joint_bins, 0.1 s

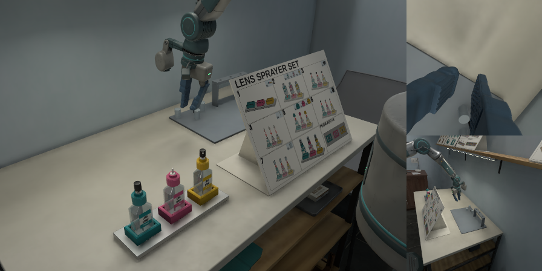R joints -3 60 79 5 30 74, 727 50 113, 19 5 -98, 95 25 20, 21. Torso joints 321. Base. Camera 2 714 532, 61 -63 -48, -72 -70 -1

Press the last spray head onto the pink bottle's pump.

135 137 111 129 137 121 60 128 128 128 128
